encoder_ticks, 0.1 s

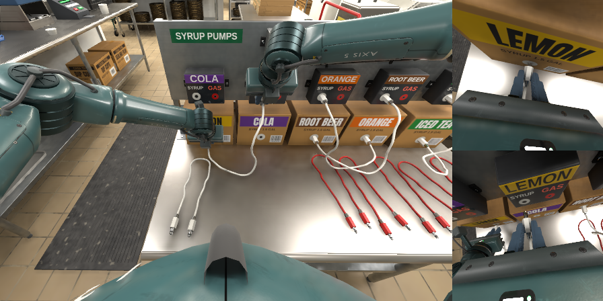R joints 115 28 -113 98 -105 65 -104, 577 -104 247, 58 -1 -81, 0 -100 1, 16. L joints 94 13 -123 78 -119 49 -95, 615 64 54, 56 0 -83, -1 -100 -1, 16. Torso joints 351. Base. Head 0 46. Camera 109 0 520, 70 0 -72, 0 -100 0
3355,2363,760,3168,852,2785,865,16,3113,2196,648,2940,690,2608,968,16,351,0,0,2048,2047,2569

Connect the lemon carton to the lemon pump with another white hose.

3353,2362,760,3164,853,2783,862,0,3107,2188,651,2906,701,2596,943,0,351,0,0,2048,2046,2568
